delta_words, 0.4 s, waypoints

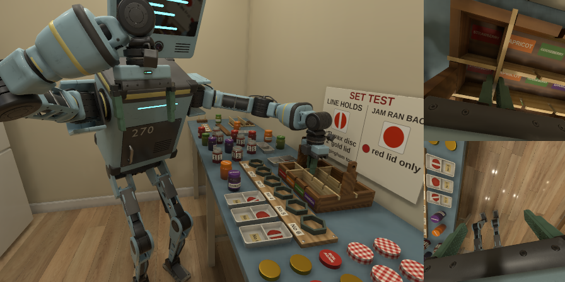R -148 118 499, 0 100 0, -76 0 -65, 110. L 403 410 823, -1 100 0, 18 0 -98, 9. Base. Camera 460, 0 32 95, 100 1 0

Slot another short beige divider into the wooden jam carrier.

R right 0 L up 4 tipaway 0 open 13 B500500500
